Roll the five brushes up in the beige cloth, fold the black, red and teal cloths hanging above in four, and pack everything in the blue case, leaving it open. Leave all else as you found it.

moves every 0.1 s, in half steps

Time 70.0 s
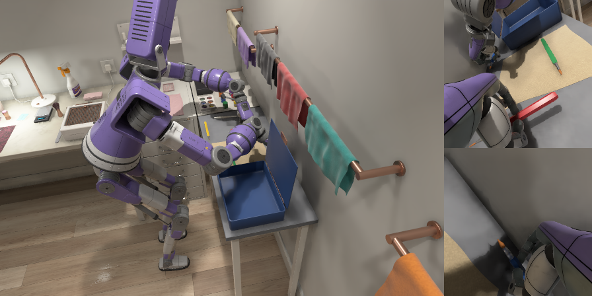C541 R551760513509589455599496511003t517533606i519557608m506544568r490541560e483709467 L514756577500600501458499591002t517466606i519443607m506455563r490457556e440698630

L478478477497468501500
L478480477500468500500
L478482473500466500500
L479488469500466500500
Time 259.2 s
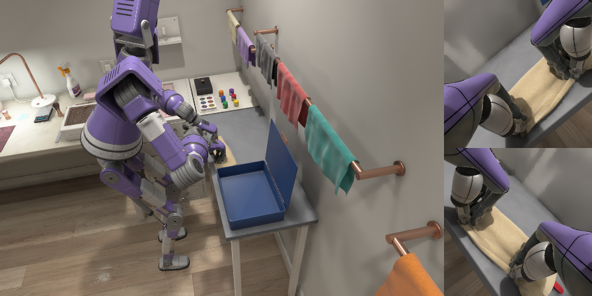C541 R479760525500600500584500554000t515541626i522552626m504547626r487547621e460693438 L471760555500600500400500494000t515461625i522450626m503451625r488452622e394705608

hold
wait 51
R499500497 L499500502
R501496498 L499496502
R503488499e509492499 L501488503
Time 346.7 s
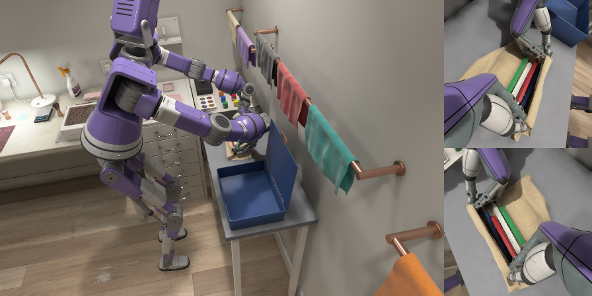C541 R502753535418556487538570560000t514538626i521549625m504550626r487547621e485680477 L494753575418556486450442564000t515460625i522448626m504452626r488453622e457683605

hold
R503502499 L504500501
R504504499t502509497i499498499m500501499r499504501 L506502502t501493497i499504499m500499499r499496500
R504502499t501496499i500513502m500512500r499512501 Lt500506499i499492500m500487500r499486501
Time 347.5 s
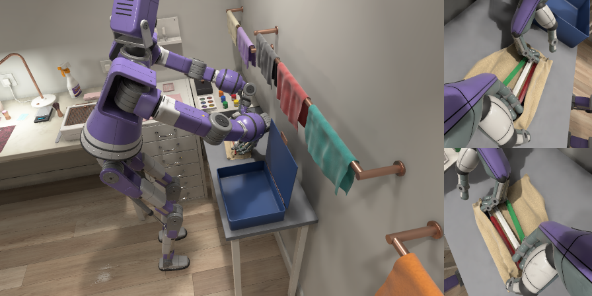C541 R503753534418556487539570560028t515523624i521570627m504562623r487568622e485680478 L495753575418556486449442564031t515477624i521429625m504433625r488435621e458682604

Ri500502499m500517502 Lm500492500r500488500
R502504501498500499500m499517502 L501504498500500500500m500492501r500486500
R504504501499500497500i500501499m499518503 L503504499501500498500m500492501r499486501
R506502502500500494500i500502499m499517503 L506500500501500496500m499493501
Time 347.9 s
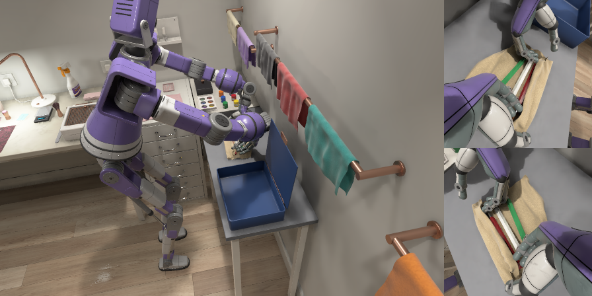C541 R503752534419558487540570560033t515521625i521571625m505568623r487573622e485679477 L496753575419557486448442563036t515479624i521428625m505428625r489430619e457682605

R509500503500500489500m498517503e506490483 L509498503503498492500m499495501
R511496504499502485500i500503500m498516502 L512496502504498489500r498490502
R509492503500502483500m498512502 L512492502505498485500m500502500r498491502
R509488503501504479500i500501501m499508501 L514488503507496481500m500504500r499494502
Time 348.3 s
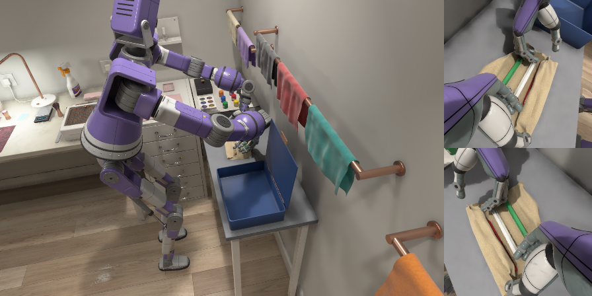C541 R506752535426566488547565559042t515521625i521573625m503584626r487573622e486678472 L498752576424564487443445561038t515479624i521428625m504424625r487421621e455682609

R509484503501506475500i500499501m501493500 L514486503508494477500r500499501
R508484503500508470500m501489499 L512484502509494474500r501506500
R506484502500508470500m501490499 L510486502508494471500r501508500e467486543
R505484504499508468500 L510486502509492469500
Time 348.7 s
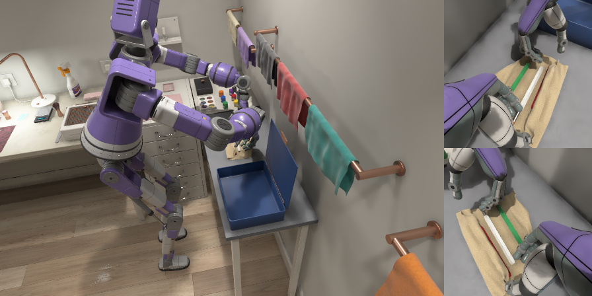C541 R508749536440579491562554557037t515521625i521572626m504575626r487573622e487675464 L502749576438577489431453555037t515479624i521428625m504427625r487424622e449680618

R505484504499508468500 L510486502511492470500r500503500
R503486503501508468500m500499500 L510486502511492470500
R503486503500508470500 L510488502510492472500
R503488503500510470500 L510488502508490471500
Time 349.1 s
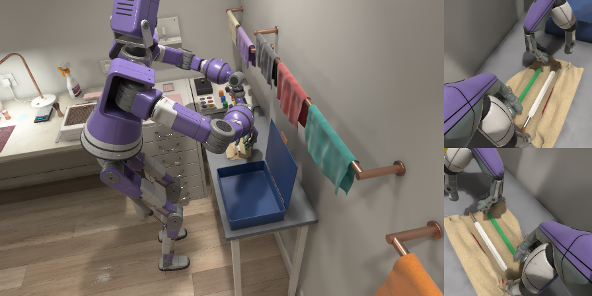C541 R509746536459591493576538552036t515521625i521572626m504573626r487573622e487672458 L505747577456590492420465548037t515479624i521428625m504427625r487427622e442678625

R503488503500512470500e499496485 L509490499508490471500
R502490501500516470500e496500488 L509490499509488469500
R499492502501518473500e495508492 L507492498508486471500
R497494501501518473500 L507492498508486471500
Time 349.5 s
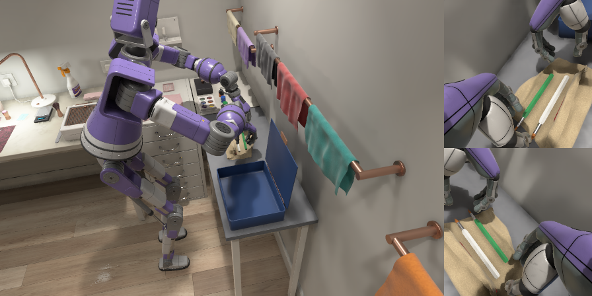C541 R511744537478597497587521544036t515521625i521572626m504573626r487573622e486673455 L507745577477597495410480539037t515479624i521428625m504427625r487427622e436677629

R497496501501518473500 L505494498508486473500
R499494502501518475500 L508490496507488475500
R499496502501516479500 L505494498506488477500
R497496501500510483500 L503496497504492482500
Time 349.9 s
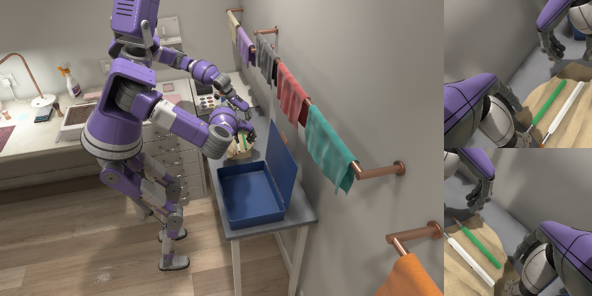C541 R511743538495600500594505533036t515521625i521572626m504573626r487573622e484677455 L509743576495600499405495530037t515479624i521428625m504427625r487427622e431679630

R497498501500506489500 L503498499502494488500
R499498502
R500500500501502498500
hold
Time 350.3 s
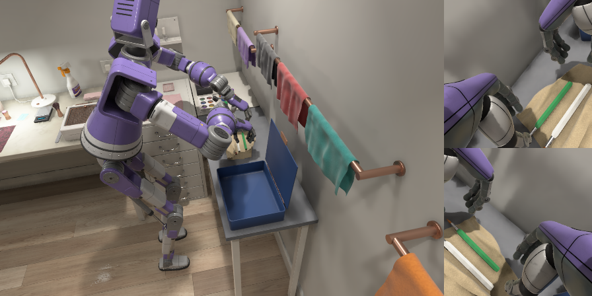C541 R511742538500600500595500530036t515521625i521572626m504573626r487573622e484678456 L510743576500600500404500527037t515479624i521428625m504427625r487427622e429681630

hold
hold
hold
R501500496 L501502496500498500500t500496500i500505500m500505500r500506500
R502500490500498500500 L503504491500494500500
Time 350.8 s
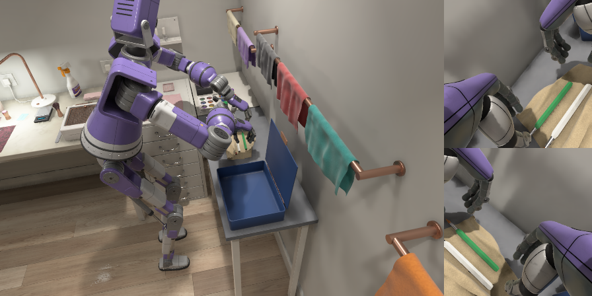C541 R511742538500600500596500529036t515521625i521572626m504573626r487573622e484678456 L510743576500600500404500527034t515478624i521429625m504429625r487429622e429681630

R501496479500496500500 L505506481500488500500t500496500i500505500m500505500r500506500
R500494470500494500500 L508508473500482500500t500496500i500504500m500504500
R501492462500494500500e499480461 L507510469500478500500t500496500m500503500r500502500
R502492458500494500500 L508514467500476500500t499500500i500501500m500501500
